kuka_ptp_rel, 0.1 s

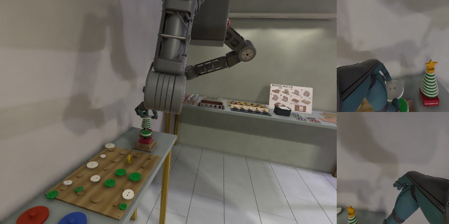R joints -65 22 20 129 93 -20 -32, 259 -304 266, 31 52 -79, 95 -20 24, 96, tips 15 -12 123, 21 106 124, 4 106 125, -13 107 122. L joints -1 27 -77 112 -42 -69 108, 249 -28 163, 17 -35 -92, -97 -20 -10, 31, tips 15 -15 110, 16 -78 109, 7 -45 64, -10 -43 57. Torso joints 768. Base. Camera -83 799 479, 24 -92 -30, -96 -27 7

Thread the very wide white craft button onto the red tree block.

R: PTP_REL {A1 -0.03, A2 0.02, A3 0.03, A4 0.02, A5 -0.02, A6 -0.01, A7 0.05}
L: PTP_REL {A1 -0.09, A2 -0.39, A3 0.03, A4 -1.90, A5 -0.57, A6 1.17, A7 1.07}
L: GRIP(16.0)
